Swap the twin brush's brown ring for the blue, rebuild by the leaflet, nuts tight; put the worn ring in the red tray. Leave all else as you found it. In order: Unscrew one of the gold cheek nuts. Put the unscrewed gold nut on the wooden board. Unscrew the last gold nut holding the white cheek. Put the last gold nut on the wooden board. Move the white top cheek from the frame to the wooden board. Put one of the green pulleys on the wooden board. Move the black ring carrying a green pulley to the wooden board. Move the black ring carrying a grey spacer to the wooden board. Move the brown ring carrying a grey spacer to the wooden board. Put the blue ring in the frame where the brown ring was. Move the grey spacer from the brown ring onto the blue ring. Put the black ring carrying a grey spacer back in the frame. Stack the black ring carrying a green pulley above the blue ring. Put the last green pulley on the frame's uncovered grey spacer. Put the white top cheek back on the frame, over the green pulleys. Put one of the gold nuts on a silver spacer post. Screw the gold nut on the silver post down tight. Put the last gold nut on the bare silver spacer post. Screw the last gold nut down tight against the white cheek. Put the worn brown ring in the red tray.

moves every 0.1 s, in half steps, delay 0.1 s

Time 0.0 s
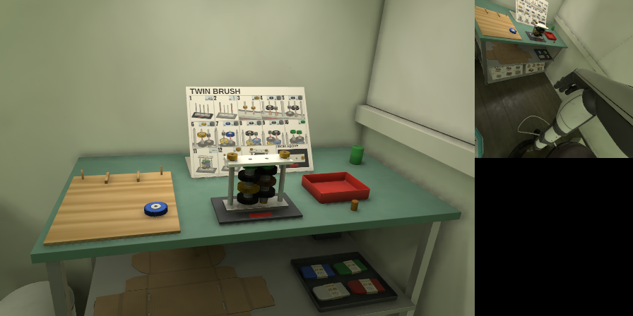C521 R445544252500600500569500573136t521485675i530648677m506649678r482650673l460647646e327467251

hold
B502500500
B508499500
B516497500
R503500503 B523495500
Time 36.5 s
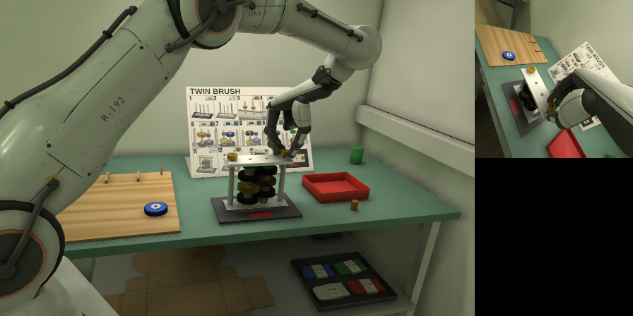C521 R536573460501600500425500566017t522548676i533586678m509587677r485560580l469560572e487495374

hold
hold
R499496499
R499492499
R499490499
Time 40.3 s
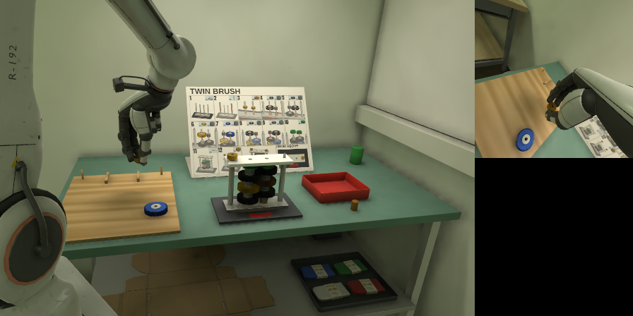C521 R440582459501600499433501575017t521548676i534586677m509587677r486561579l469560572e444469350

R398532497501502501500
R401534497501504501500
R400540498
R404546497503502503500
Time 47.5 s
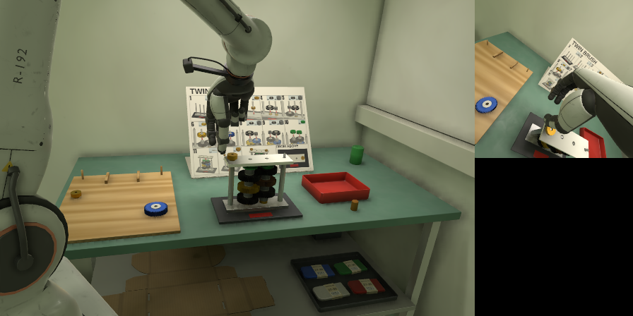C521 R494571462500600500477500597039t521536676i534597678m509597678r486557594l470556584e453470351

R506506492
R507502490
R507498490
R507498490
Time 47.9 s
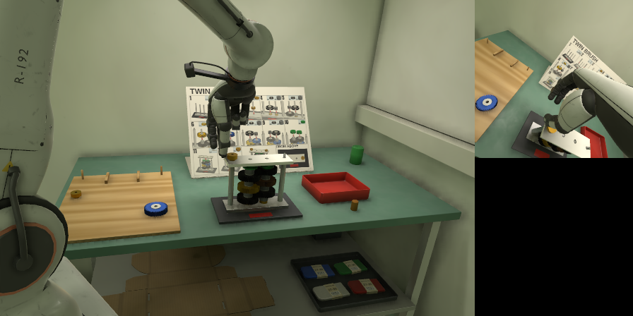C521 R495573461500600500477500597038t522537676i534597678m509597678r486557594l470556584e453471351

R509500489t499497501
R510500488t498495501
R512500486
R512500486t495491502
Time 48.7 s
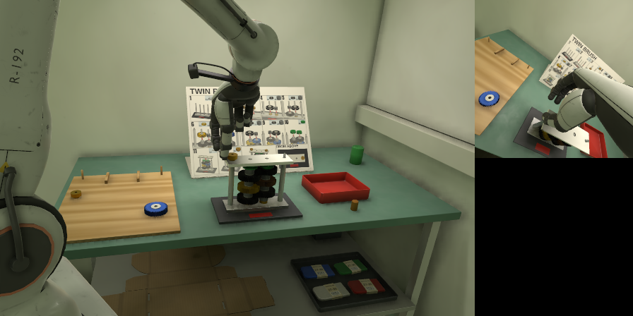C521 R497573458500600500477500597040t527536677i534597678m509597678r486557594l470556584e453470350

R517498495t489498499
R514496498t492503499
R513498499t496506499
R510498502t500508499
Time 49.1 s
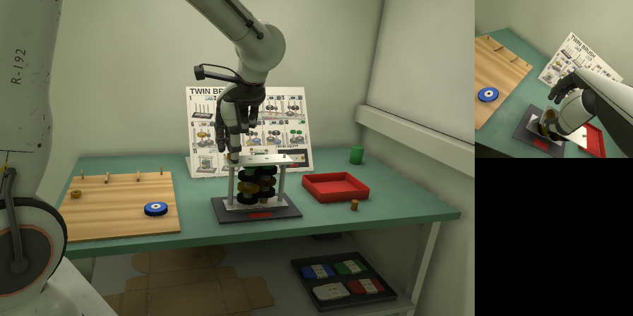C521 R501573456500600500477500597049t516527677i534597678m509597678r486557594l470556584e454470350

R508498503t502508499
R507498504t504509499
R508498506t504509499
R507498507t505510499
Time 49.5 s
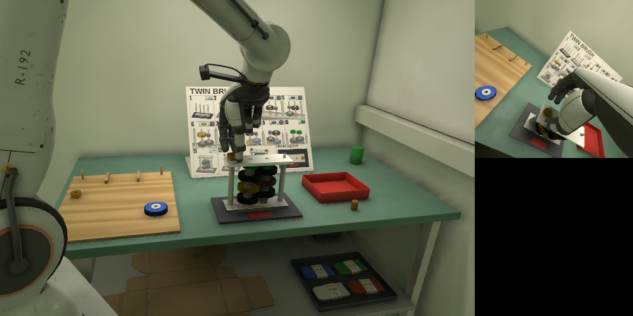C521 R503573457500600500477500597046t516530677i534597678m509597678r486557594l470556584e455471351

R504498510t505511499
R500498511t505511498
R498498513t506512498
R495496513t507512498
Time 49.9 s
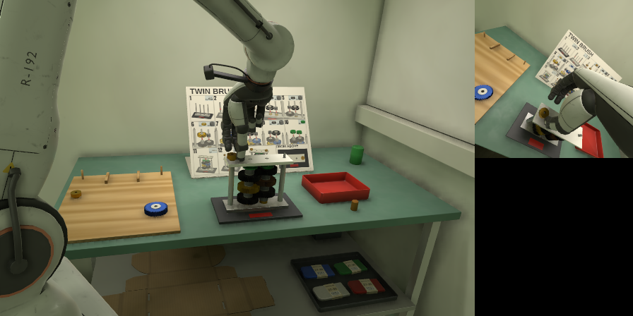C521 R505573459500600500477500597044t517532677i534597678m509597678r486557594l470556584e457472353

R493496512
R490498510t508509499
R488498508t509506499
R490500510t508502500
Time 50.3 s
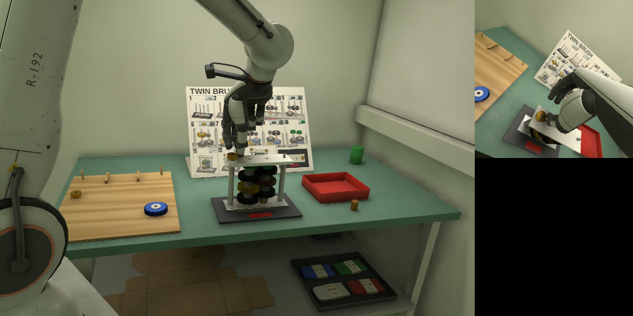C521 R505573462500600500476500597034t518542675i534597678m509597678r486557594l470556584e457472355

R491500508t507498501
R491500505t505495502
R490498501t503493502
R487498501t502492502
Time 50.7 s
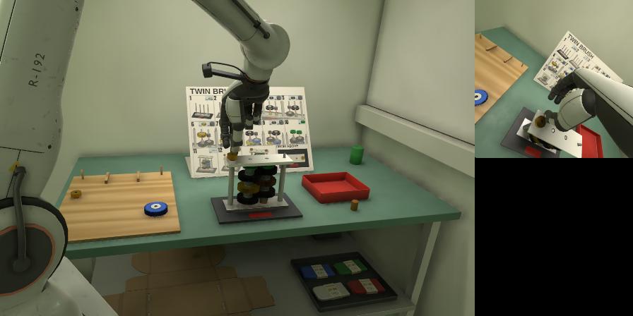C521 R503573464500600500477500597031t525545675i534597678m509597678r486557594l470556584e458473356

R487498501t501491502
R489500500t499491501
R489500500t499491501
R487500498t498492501
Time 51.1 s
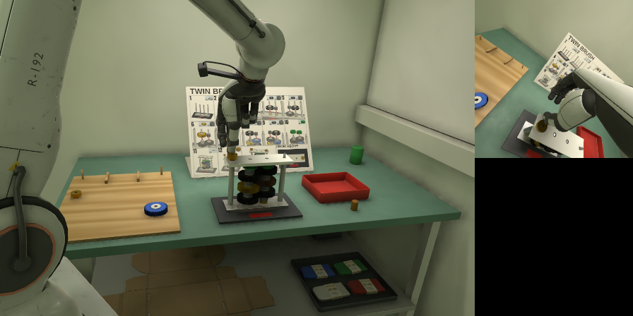C521 R501573466500600500477500597036t525540676i534597678m509597678r486557594l470556584e457472356

R488500493t499492501
R491500487t499493501
R492500486t499493501
R492500486t499492501
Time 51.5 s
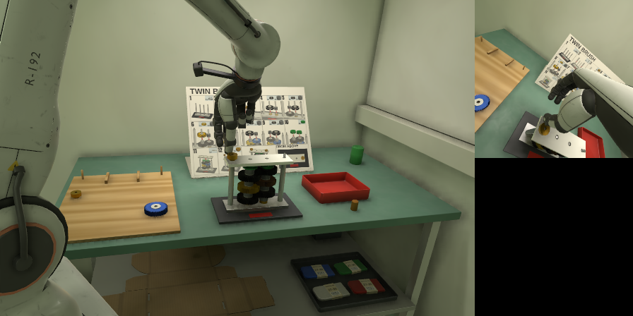C521 R498573465500600500477500597038t523537676i534597678m509597678r486557594l470556584e456472355

R492500486t499491501
R493500484t499490501
R495500483
R499500482t499488502
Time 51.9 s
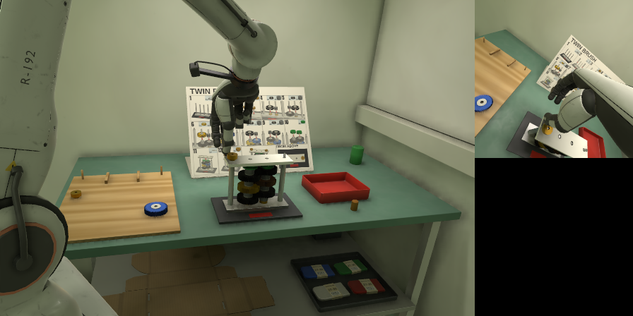C521 R497573464500600500477500597036t522539676i534597678m509597678r486557594l470556584e454471353

R503500480t498486502
R505500482t496486502
R506500483t493488501
R508500482t492489501
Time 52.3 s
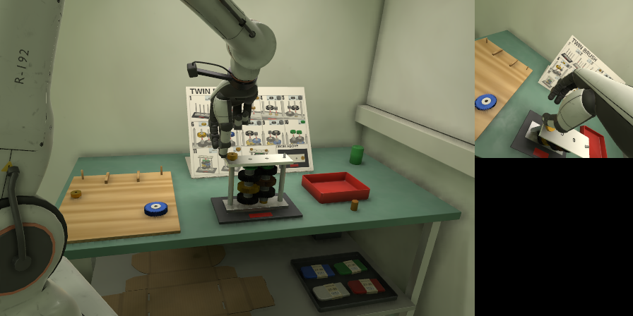C521 R496573461500600500477500597040t527536677i534597678m509597678r486557594l470556584e453471351

R510500485t491492500
R512500486t491496500
R512498489t491502499
R510498490t492505499
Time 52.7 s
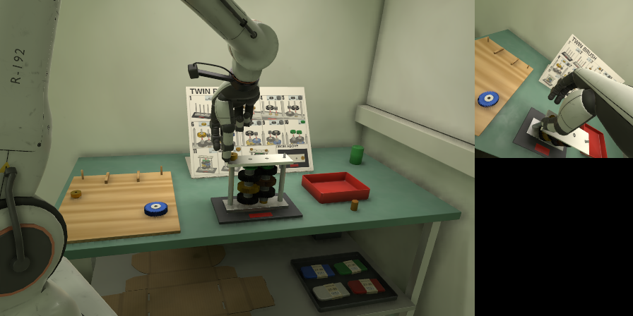C521 R497573458500600500478500597051t523525678i534597678m509597678r486557594l470556584e453470350

R510498493t494508499
R511498495t496510499
R513498496t497511498
R514498498t497512498
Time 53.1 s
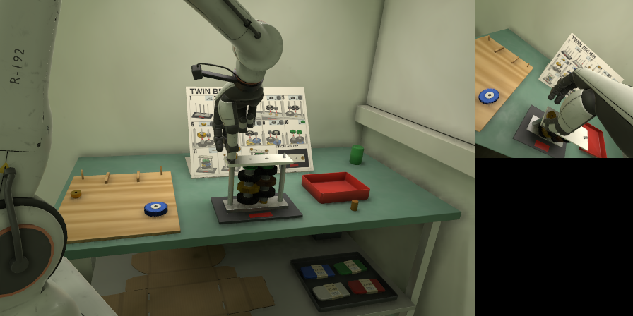C521 R499573457500600500477500597049t519526678i534597678m509597678r486557594l470556584e453470350

R514496500t498513498
R513496505t499513498
R510498507t500513498
R507498507t502513498
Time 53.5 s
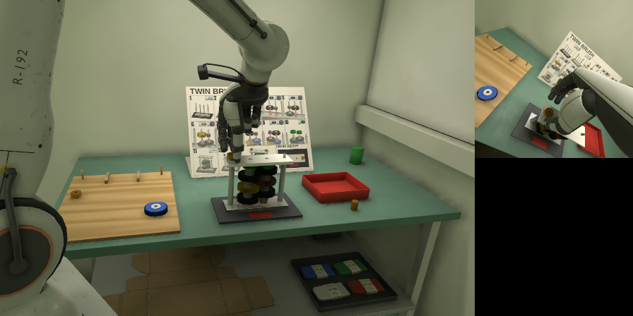C521 R502573456500600500477500597045t517530677i534597678m509597678r486557594l470556584e455471350

R505496509t503514498
R502496511t505513498
R500498514t506513498
R498498513t507512498
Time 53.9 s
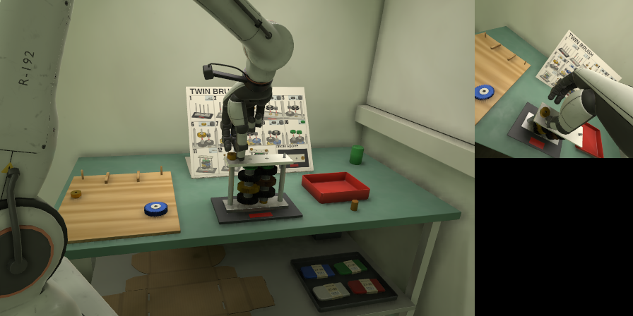C521 R504573458500600500477500597041t516535676i534597678m509597678r486557594l470556584e456471352

R497498511t508511498
R493496510t509508499
R490498510t509504500
R491498508t509500501
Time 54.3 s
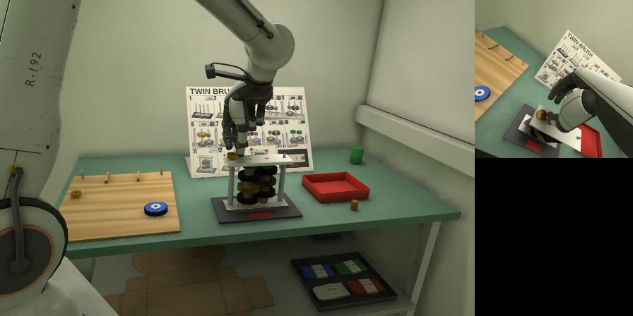C521 R505573461500600500476500597031t518544675i534597678m509597678r486557594l470556584e457472354

R491500508t508496501
R493500507t507493501
R490500507t506493501
R487500504t506493502
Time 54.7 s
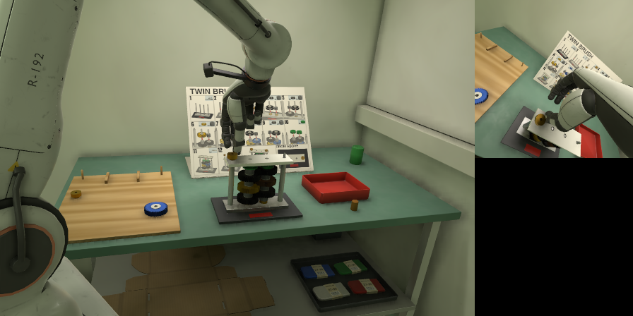C521 R504573464501600500476500597032t522543675i534597678m509597678r486557594l470556584e458473355

R484500501t506493502
R483500499t506493502
R483502499t506492501
R484502498t505491501
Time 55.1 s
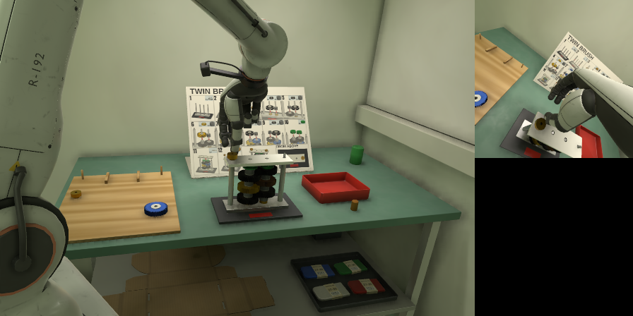C521 R502573465501600500476500597035t522541676i534597678m509597678r486557594l470556584e457472356

R489500497t503491501
R490500495t500491501
R492500491t499492501
R492500488t498493501
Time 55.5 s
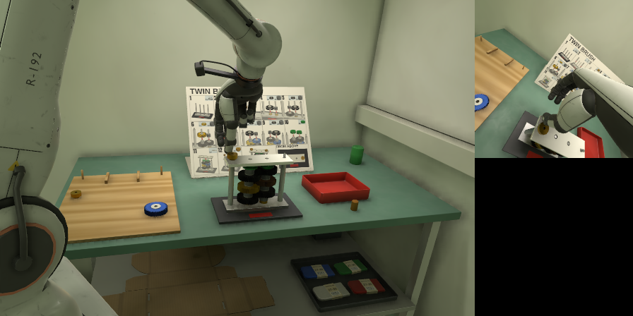C521 R499573466500600500477500597039t526537676i534597678m509597678r486557594l470556584e456472355

R492500486t497493501
R493500484t496492501
R493500484t497491502
R493500484t497490502
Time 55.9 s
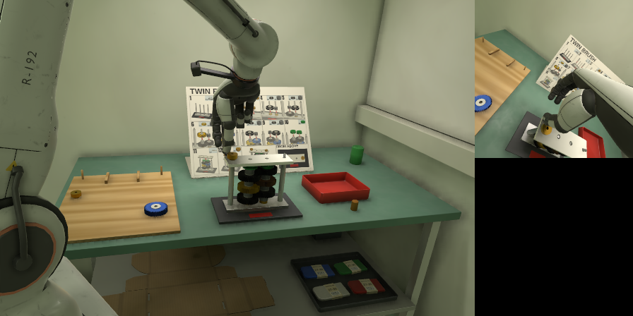C521 R497573464500600500477500597037t524538676i534597678m509597678r486557594l470556584e455471354

R496500481t497488502
R501500480t497487502
R505500482t496486502
R506500483t494486501
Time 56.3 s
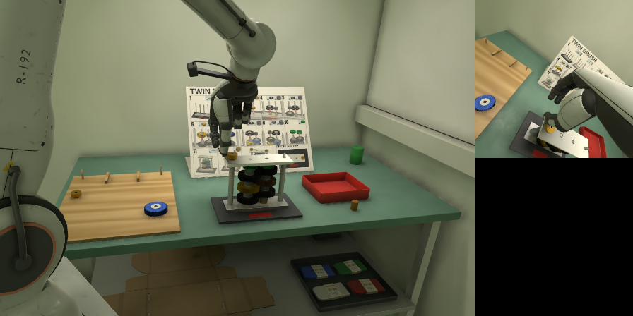C521 R496573462500600500477500597036t525539677i534597678m509597678r486557594l470556584e454471352

R508500482
R509500483t491489500
R512500486t491493500
R512500489t491497500
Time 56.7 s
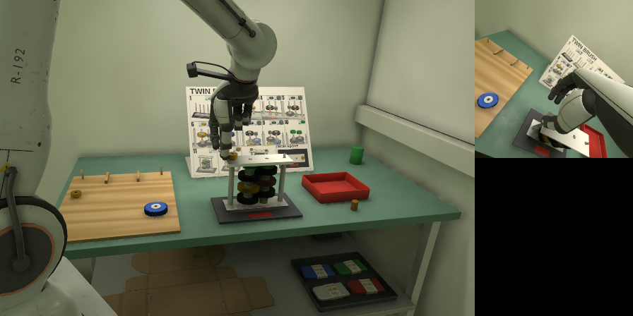C521 R497573459500600500478500597047t525529678i534597678m509597678r486557594l470556584e453470350

R512498489t491502499
R510498490t493506499
R510498493t496509499
R513498496t498511499
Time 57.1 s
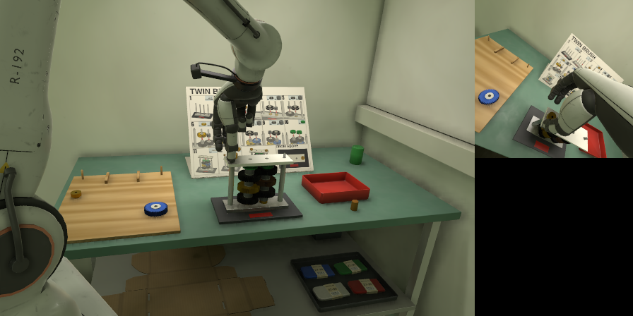C521 R499573457500600500477500597051t517524677i534597678m509597678r486557594l470556584e453470349

R514498498t499512499
R513498499t500512498
R511496503t500513498
R508496506t501513498
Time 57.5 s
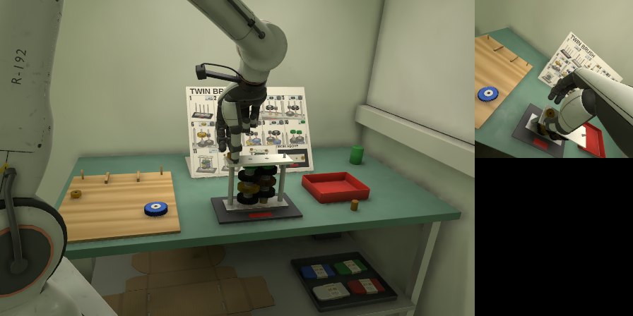C521 R501573456500600500477500597046t518529677i534597678m509597678r486557594l470556584e454470350

R508498509t501514498
R508498509t502514498
R504496510t503515497
R500496511t505514497
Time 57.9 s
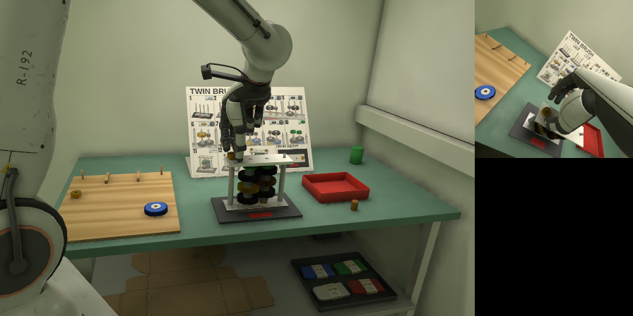C521 R504573457500600500477500597043t517532677i534597678m509597678r486557594l470556584e456471352

R498498513t506513498
R495498513t508512498
R494496511t509510499
R493496510t509507499
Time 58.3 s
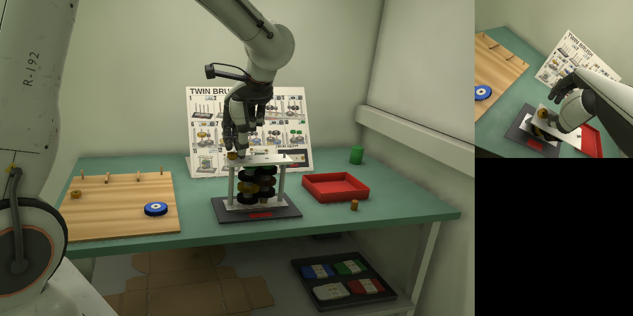C521 R505573460500600500476500597036t516540675i534597678m509597678r486557594l470556584e457472353

R491498508t509502500
R491500508t508498501
R491500508t506494502
R493500507t506492502
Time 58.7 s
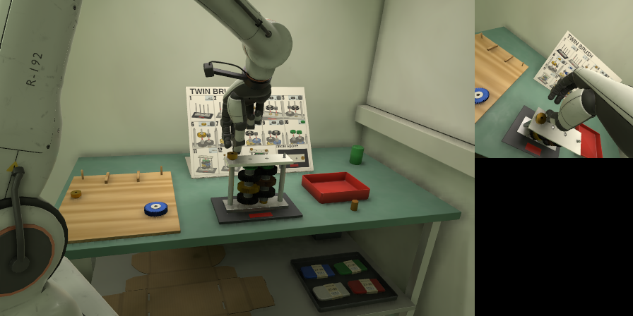C521 R504573463500600500476500597028t522547674i534597678m509597678r486557594l470556584e457472355

R491500505t505491502
R487500504t504491501
R486500502t504491501
R486500502t504491501
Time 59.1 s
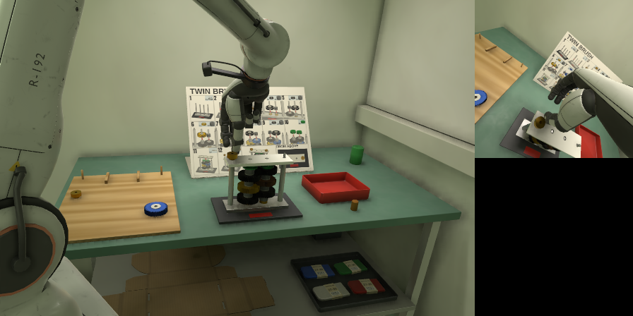C521 R503573465501600500477500597034t522541676i534597678m509597678r486557594l470556584e457473356

R487500501
R487500501t503492502
R489500502
R489500502t501494501
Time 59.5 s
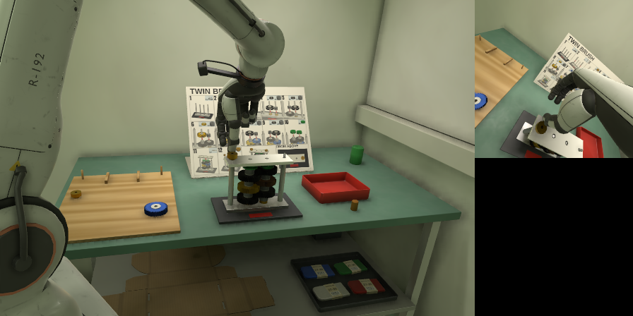C521 R500573466500600500477500597039t525536676i534597678m509597678r486557594l470556584e457473356

R492500500t500496500
Rt499498500
Rt498499500
R500498497t497500500
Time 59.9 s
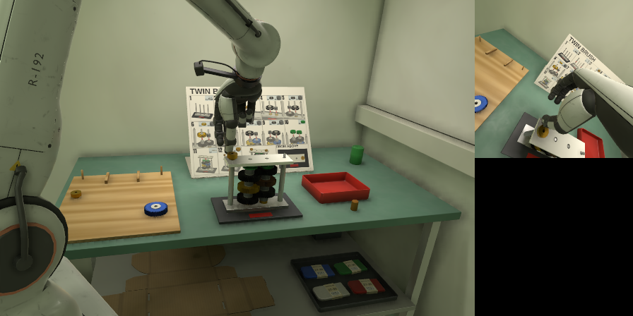C521 R499573467500600500477500597043t525532677i534597678m509597678r486557594l470556584e456473356

hold
R499498496t497501500
R496498490t498501500
R495498486t498502500
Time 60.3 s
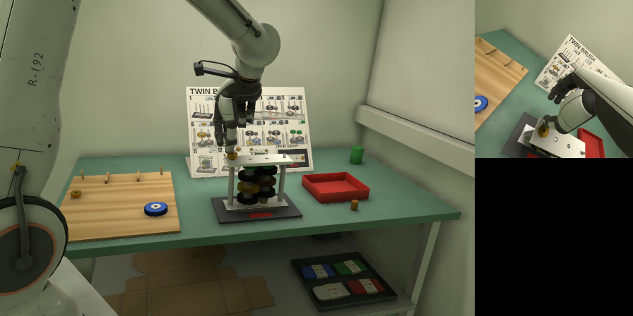C521 R499573467500600500477500597042t522534677i534597678m509597678r486557594l470556584e456472356

R495498486
R495500486
R495500486
R495498486t501496501
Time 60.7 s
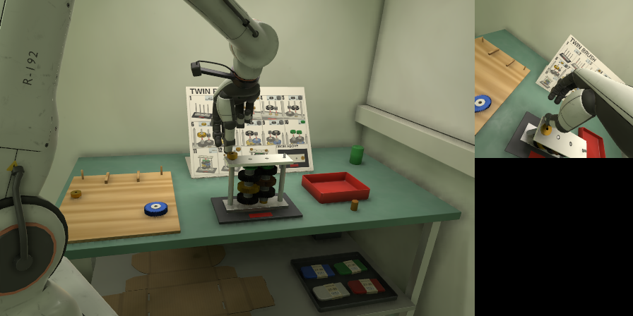C521 R497573465500600500477500597036t520539676i534597678m509597678r486557594l470556584e455472354

R495500486t501494501
R496500484t501492501
R499500484t500491501
R503498483t500489501
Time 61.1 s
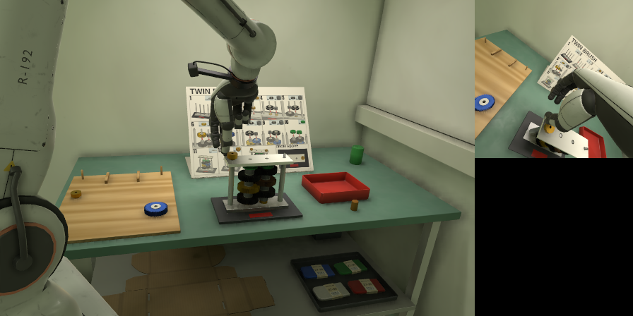C521 R496573463500600500477500597033t522542676i534597678m509597678r486557594l470556584e454471352

R505498482t498487502
R505500482t496486502
R508500485t493487502
R510500488t492489501
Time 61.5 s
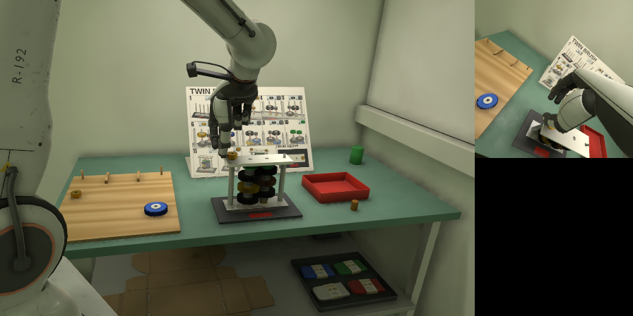C521 R496573460500600500477500597040t526536677i534597678m509597678r486557594l470556584e453470351

R513498488t492493500
R513498488t491497499
R512496489t491501499
R510496493t494505499
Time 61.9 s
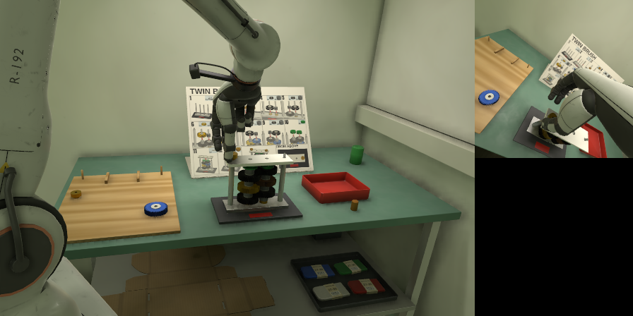C521 R498573457500600500477500597050t520525677i534597678m509597678r486557594l470556584e453470350

R511498498t496508499
R513498499t498509499
R514496498t500511499
R513496499t500512499
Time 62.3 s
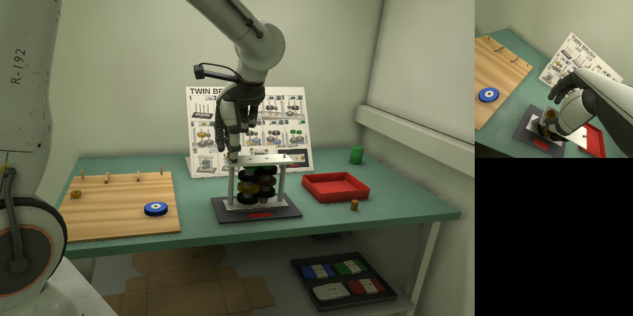C521 R500573456500600500477500597048t518527677i534597678m509597678r486557594l470556584e454470350

R511496503t501512499
R508498509t501512499
R508498509t502512498
R507498510t502514498
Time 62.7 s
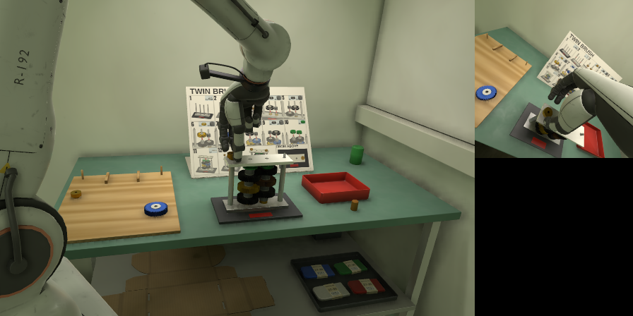C521 R503573457500600500477500597045t518530677i534597678m509597678r486557594l470556584e455471351

R504496513t503514498
R502496514t504514498
R500498514t506514498
R497498514t507513498
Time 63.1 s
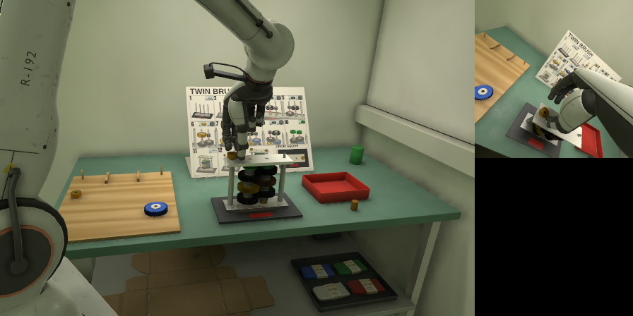C521 R505573459500600500477500597040t516535677i534597678m509597678r486557594l470556584e456472352

R493496512t509510498
R491496511
R490498510t509502499
R491500508t508498500
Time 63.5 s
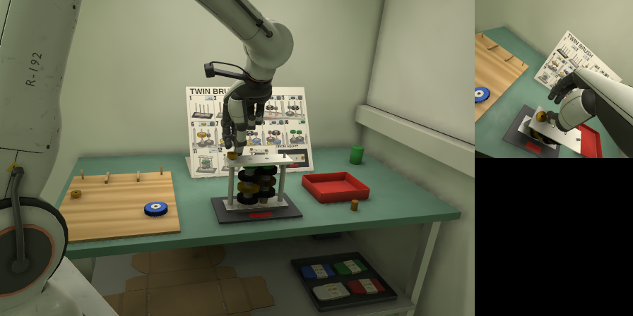C521 R504573462500600500476500597029t520547674i534597678m509597678r486557594l470556584e457472354

R494500508t507494501
R493498507t506492502
R490498504t504490502
R486498502t504490503
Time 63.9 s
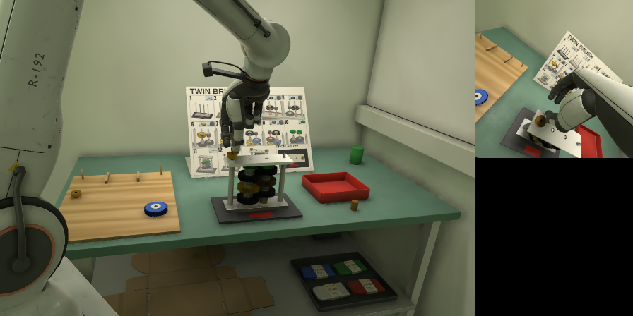C521 R503573464500600500476500597031t523544675i534597678m509597678r486557594l470556584e457473355

R484500501t504490502
R486500500t503489503
R489500500t502489502
R489500500t501489502
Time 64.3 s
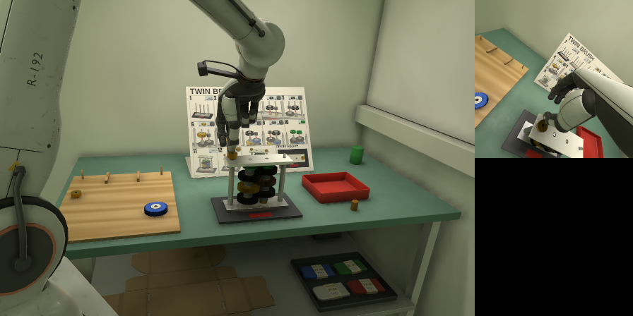C521 R501573465500600500477500597036t524540676i534597678m509597678r486557594l470556584e457472355

R490500495t501489501
R490500490t501490501
R491500487t500490501
R492500486t500490502
